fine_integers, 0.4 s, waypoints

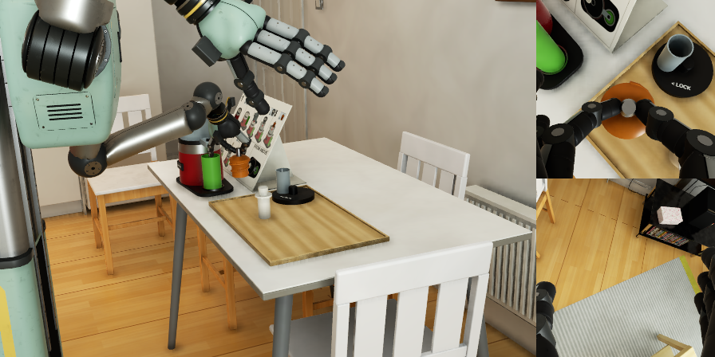R 393 -461 528, 67 2 -74, 44 -81 38, 126, tips 0 -75 145, 23 74 147, 0 74 147, -23 74 147. L 416 582 182, 34 52 -79, 83 -56 -1, 10, tips 0 17 144, 23 -78 145, 0 -11 146, -23 -80 145. Base. Camera 238 -1326 680, 13 95 -30, 99 -15 -5
39293,-46147,52814,26212,8488,10137,12610,0,-7529,14510,2303,7364,14674,0,7364,14674,-2303,7364,14674,41554,58215,18207,-23921,-12622,-8235,1000,0,1714,14443,2303,-7770,14469,0,-1056,14586,-2303,-7964,14452,0,0,0

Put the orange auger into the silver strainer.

39322,-46224,52822,26213,8481,10152,12610,0,-7528,14510,2303,7360,14675,0,7360,14675,-2303,7360,14675,39657,64502,25660,-23423,-13233,-8115,0,0,261,13855,2303,-7780,14461,0,1114,13468,-2303,-7817,14534,0,5,-2
